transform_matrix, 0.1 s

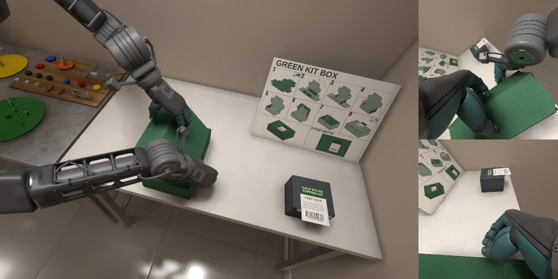R 652 11 861, -9 57 -81, 94 -21 -25, 2, tips 16 40 124, 21 56 125, 4 56 125, -12 57 121. L 521 47 992, -15 1 -99, -99 2 15, 56, tips 14 -10 124, 21 -81 125, 4 -81 125, -12 -81 122. Base. Camera 706 -321 1455, -9 60 -79, 97 24 7
right matrix: 0.318 0.944 -0.085 0.652 0.790 -0.215 0.575 0.011 0.524 -0.250 -0.814 0.861; gripper: 0.002; thumb: 0.016 0.040 0.124; index: 0.021 0.056 0.125; middle: 0.004 0.056 0.125; ring: -0.012 0.057 0.121
left matrix: -0.022 -0.988 -0.150 0.521 -1.000 0.021 0.007 0.047 -0.004 0.150 -0.989 0.992; gripper: 0.056; thumb: 0.014 -0.010 0.124; index: 0.021 -0.081 0.125; middle: 0.004 -0.081 0.125; ring: -0.012 -0.081 0.122
base: 0.000 0.000 0.000

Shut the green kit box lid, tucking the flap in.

right matrix: 0.318 0.944 -0.086 0.652 0.790 -0.214 0.575 0.012 0.524 -0.250 -0.814 0.860; gripper: 0.004; thumb: 0.015 0.038 0.124
left matrix: -0.021 -1.000 -0.014 0.522 -1.000 0.021 -0.001 0.047 0.001 0.014 -1.000 0.975; gripper: 0.054; thumb: 0.015 -0.012 0.124; middle: 0.004 -0.082 0.125; ring: -0.012 -0.081 0.121
